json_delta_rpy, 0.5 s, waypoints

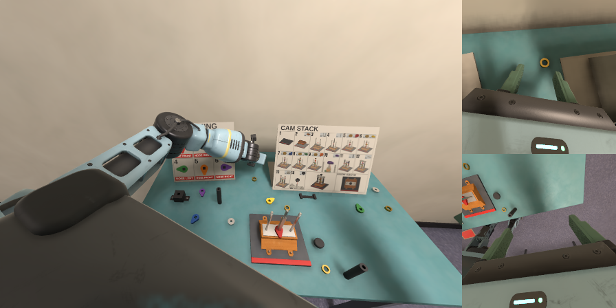R 446 -344 316, 1 1 -100, 42 -91 -1, 109. L 680 196 52, 67 3 -74, 5 -100 1, 57. Base. Camera 92 39 598, 68 35 -65, 46 -89 0

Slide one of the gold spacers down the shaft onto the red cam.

{"right": {"position": {"x": -0.2, "y": 0.3, "z": 0.3}}, "left": {"position": {"x": 41.4, "y": -9.5, "z": -14.5}, "rotation": {"roll": 0.0, "pitch": 0.0, "yaw": 0.1}, "grip": 0.56}, "base": {"forward": -0.1, "left": -0.2, "turn_left": 0.0}}
